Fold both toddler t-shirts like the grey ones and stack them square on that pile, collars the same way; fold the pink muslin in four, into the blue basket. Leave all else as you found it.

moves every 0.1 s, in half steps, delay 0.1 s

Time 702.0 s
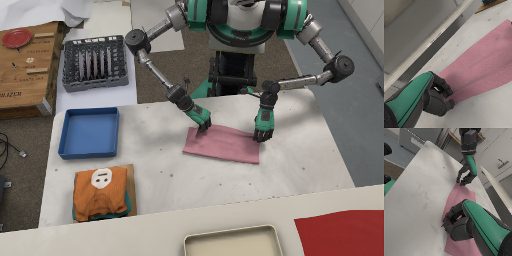C558 R517772421501600500597499474000t514547620i521558624m504557624r488554622l472556610e447723494 L576770405498599489516511598009t515465624i521441626m504440625r487442622l472441609e662728464

L501500506t500496500i500506500m500505500r500505500l500505500
Lt500496500m500505500r500506500l500505500
Li500506499m500505500r500506500l500505500
Lt500496500i500506499m500505500r500505500l501505500
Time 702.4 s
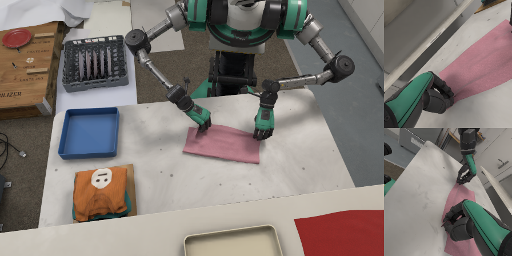C558 R517772421501600500597499474000t514547620i521558624m504557624r488554622l472556610e447723494 L576770406498599490516511598000t515461624i521447626m504446625r487449622l472447609e663728464

Lt500495500i500506499m500505500
Lt500494500m500505500
L500502500t500493499i499504499m500502499l500501500
Lt502482493i498511496m500505497
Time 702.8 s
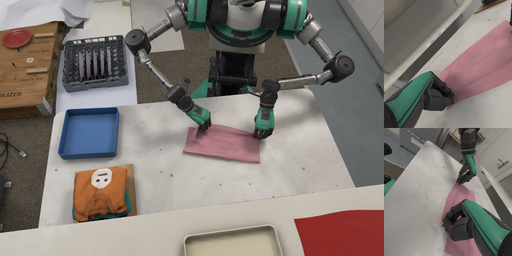C558 R517772421501600500597499474000t514547620i521558624m504557624r488554622l472556610e447723494 L576769406498599489516511598000t515461626i522448626m504450627r487453622l473451609e663728464

Lt503470486i497518492m501509495
Lt505464482i497522490m501511494
hold
hold
Lt505466483
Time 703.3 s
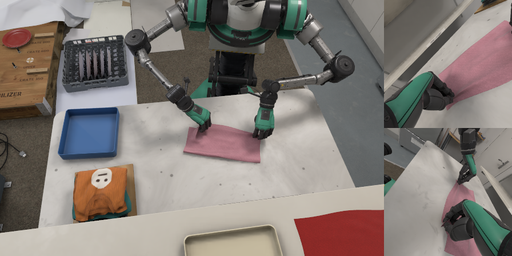C558 R517772421501600500597499474000t514547620i521558624m504557624r488554622l472556610e447723494 L576770406498599490516511598000t513457625i522450626m502451626r487453622l472451609e663728464

hold
R499498498 L500500500
R499496498 L499496498
R499490498 L500492496
R500486496l500499500 L500488496m503511495
R499482494 L500484496
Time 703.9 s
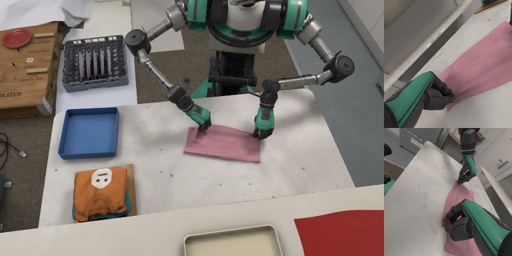C558 R517771420501600500597499474000t514547620i521558624m504557624r488554622l472556610e447723494 L576769406498599490516510598000t513457624i522451625m501450626r487453622l472451609e662728464

R497480495 L497482495
R498480496501500502500 L499482494
R498482496 L500484496
R498486496 L500488496
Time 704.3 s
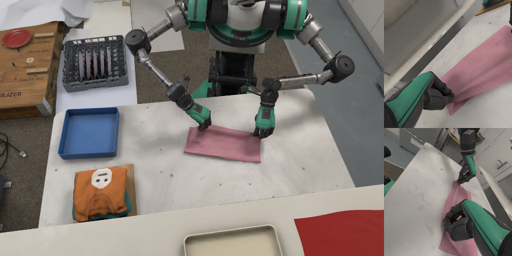C558 R516767419500600500597500475000t514547620i521558624m504557624r488554622l472555610e448722493 L576765405498599490516511598000t513456624i522451625m501450626r487453622l472451609e662727463

R498492496 L499492498
R499496498
L500498500
hold
hold
